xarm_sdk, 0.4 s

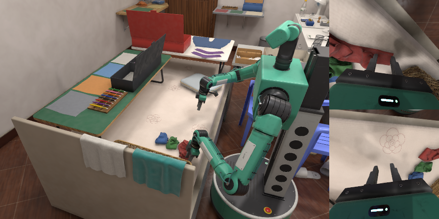R 483 -217 171, 16 5 -99, -22 97 1, 35. L 460 172 17, 29 13 -95, -42 91 -1, 38. Base. Camera 264 1228 1150, 26 -78 -57, -95 -32 0
right.set_servo_cartesian([482.9, -217.2, 171.2, 179.3, 9.7, -167.3])
right.set_gripper_position(271)
left.set_servo_cartesian([459.8, 172.0, 16.7, -179.5, 18.5, -155.0])
left.set_gripper_position(295)
base.move(0.0, 0.0, 0.0)

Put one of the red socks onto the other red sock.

right.set_servo_cartesian([483.0, -217.1, 171.2, 179.3, 9.7, -167.3])
left.set_servo_cartesian([460.9, 170.2, 13.9, -179.8, 18.2, -155.1])
left.set_gripper_position(253)
